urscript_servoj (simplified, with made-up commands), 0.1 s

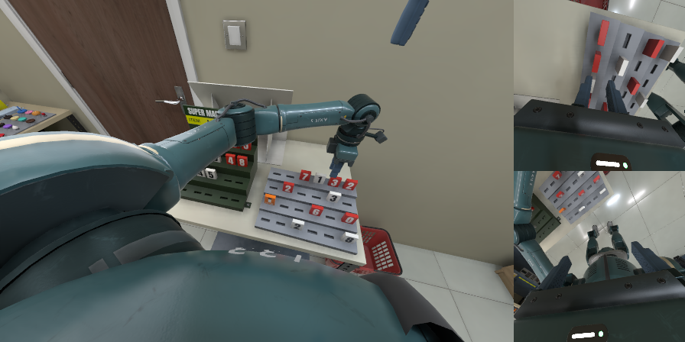R joints 154 13 -101 86 -29 100 -108, 288 -3 539, 0 0 -100, 0 -100 0, 110. L joints 76 16 -76 67 -105 94 -19, 555 76 144, -1 -1 -100, -93 -36 1, 27. Torso joints 489. Base. Head 37 47. Camera 93 47 557, 55 41 -73, 60 -80 0
right: servoj([2.6826, 0.2233, -1.7653, 1.4953, -0.5029, 1.7465, -1.8826])
right: rq_move(0)
left: servoj([1.3309, 0.2719, -1.3260, 1.1726, -1.8402, 1.6359, -0.3359])
left: rq_move(193)
set_torso([0.489])
set_base([0.000, 0.000, 0.0000])
set_head([0.6417, 0.8222])

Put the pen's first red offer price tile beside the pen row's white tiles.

left: servoj([1.3401, 0.1853, -1.3366, 1.0286, -1.8498, 1.6069, -0.3954])
set_base([0.000, 0.000, 0.0001])
set_head([0.6395, 0.8203])
